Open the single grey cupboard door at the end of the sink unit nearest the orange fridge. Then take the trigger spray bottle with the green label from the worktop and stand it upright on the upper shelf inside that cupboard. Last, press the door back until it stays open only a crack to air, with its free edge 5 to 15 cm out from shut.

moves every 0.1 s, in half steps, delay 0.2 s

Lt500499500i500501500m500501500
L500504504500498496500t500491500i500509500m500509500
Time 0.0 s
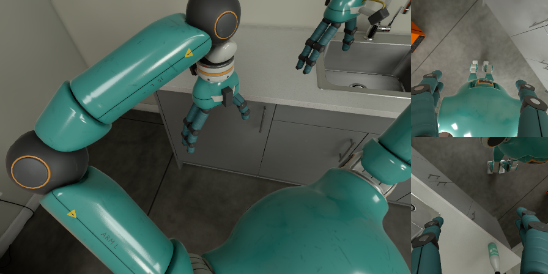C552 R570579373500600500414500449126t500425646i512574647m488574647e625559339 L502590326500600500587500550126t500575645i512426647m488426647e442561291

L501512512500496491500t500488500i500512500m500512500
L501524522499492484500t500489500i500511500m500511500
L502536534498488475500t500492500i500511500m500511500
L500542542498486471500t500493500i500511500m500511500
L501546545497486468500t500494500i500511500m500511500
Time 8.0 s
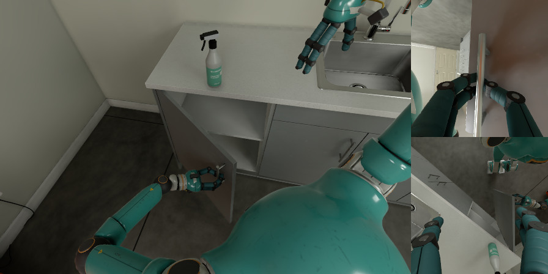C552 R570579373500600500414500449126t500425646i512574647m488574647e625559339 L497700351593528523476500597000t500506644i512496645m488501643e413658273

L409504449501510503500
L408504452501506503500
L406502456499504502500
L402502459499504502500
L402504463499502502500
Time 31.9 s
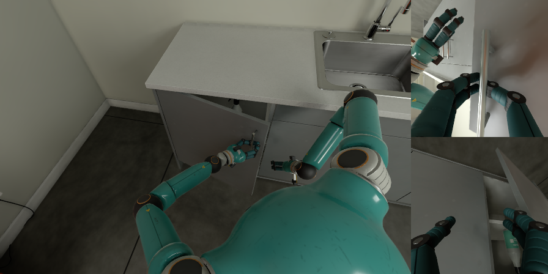C552 R581739390493579561401500489086t500448645i512551647m488551647e622637386 L544699396580523556442500582000t500506644i512496645m488496645e445667312

L518500524501492498500t500482490i500514493m500513493
L513500515t500490495i500507497m500507497
Lt500496498i500502499m500502499
Lt500503501i500497501m500497501
Lt500503501i500496501m500496501
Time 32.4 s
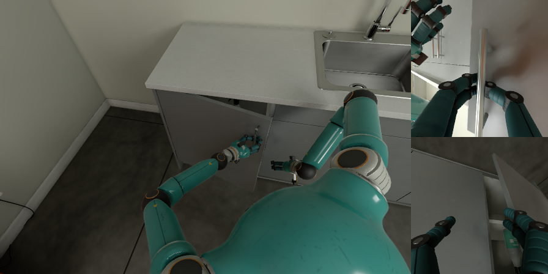C552 R581739390493579561401500489086t500448645i512551647m488551647e622637386 L547700400577522560439500579000t500503643i512498645m488498645e450667314

Li500497501m500497501
Lt500503501i500496501m500496501
Lt500509501i500490501m500490501
Lt500516501i500484501m500484501
Lt500516501i500484501m500484501
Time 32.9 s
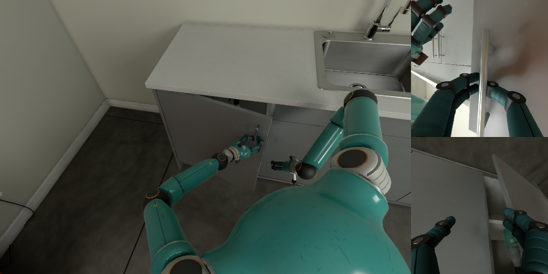C552 R581739390493579561401500489086t500448645i512551647m488551647e622637386 L547700400577522560439500579000t500509644i512492646m488492646e450667314

hold
Li500495500m500495500
hold
Lt500499500
L494498495t500499500
L482494487
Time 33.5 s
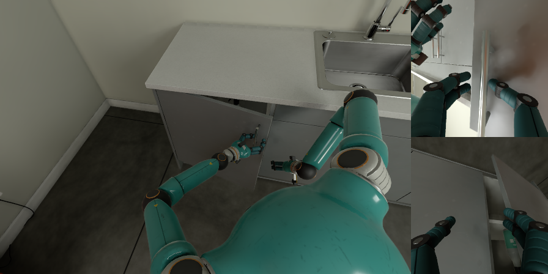C552 R581739390493579561401500489086t500448645i512551647m488551647e622637386 L547700400577522560439500579032t500525645i512477647m488477647e450667314

L464488474
L450484461
L443484456
L443484456
L453486463
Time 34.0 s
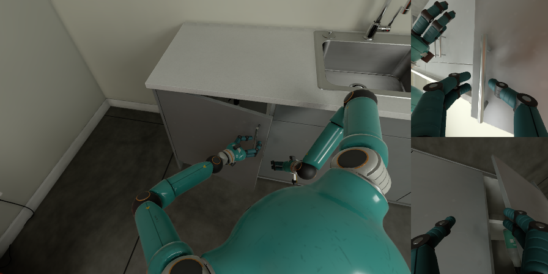C552 R581739390493579561401500489086t500448645i512551647m488551647e622637386 L538697393577522560439500579031t500524645i512477647m488477647e438663308

L467490471
L481494484
L492498494500500500500
hold
L502500501
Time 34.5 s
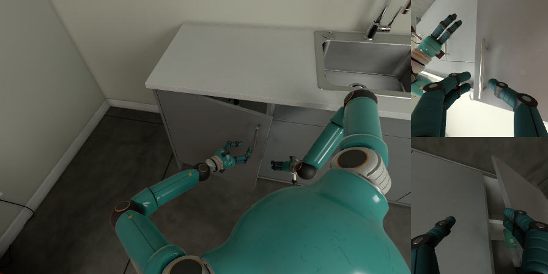C552 R581739390493579561401500489086t500448645i512551647m488551647e622637386 L529694386577522560439500579031t500524645i512477647m488477647e430661302

hold
hold
hold
hold
hold
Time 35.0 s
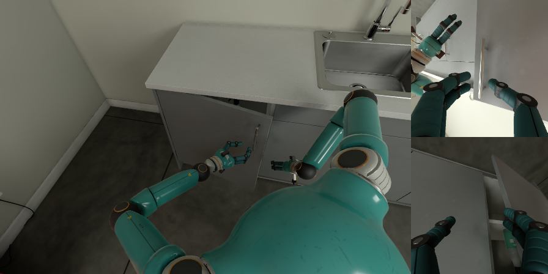C552 R581739390493579561401500489086t500448645i512551647m488551647e622637386 L529694386577522560439500579031t500524645i512477647m488477647e430661302

hold
hold
hold
hold
hold
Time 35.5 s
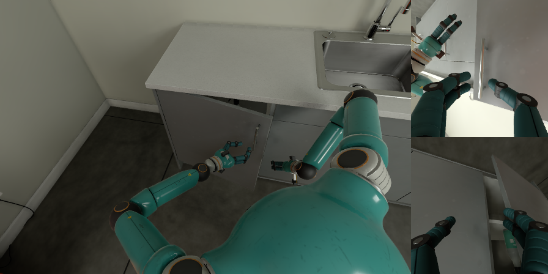C552 R581739390493579561401500489086t500448645i512551647m488551647e622637386 L529694386577522560439500579031t500524645i512477647m488477647e430661302

done
